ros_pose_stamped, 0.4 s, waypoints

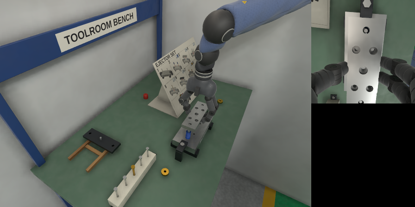R 660 -277 138, 0 -1 -100, -99 -15 0, 49, tips 0 -36 176, 15 36 178, -15 36 178. Base. Camera 419 265 655, 50 -59 -63, -77 -64 -1
pose: {position: {x: 0.6599, y: -0.2772, z: 0.1380}, orientation: {x: 0.759, y: -0.651, z: 0.002, w: 0.002}}
gripper: {position: 0.0494}
thumb: {thumb_x: 0.0000, thumb_y: -0.0360, thumb_z: 0.1761}
index: {index_x: 0.0152, index_y: 0.0360, index_z: 0.1777}
middle: {middle_x: -0.0152, middle_y: 0.0358, middle_z: 0.1779}
base: {forward: 0.0000, left: 0.0000, turn_left: 0.000}

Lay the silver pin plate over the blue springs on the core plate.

pose: {position: {x: 0.6597, y: -0.2767, z: 0.1172}, orientation: {x: 0.759, y: -0.651, z: 0.001, w: 0.002}}
gripper: {position: 0.0345}
thumb: {thumb_x: 0.0000, thumb_y: -0.0040, thumb_z: 0.1650}
index: {index_x: 0.0152, index_y: 0.0121, index_z: 0.1709}
middle: {middle_x: -0.0152, middle_y: 0.0091, middle_z: 0.1699}
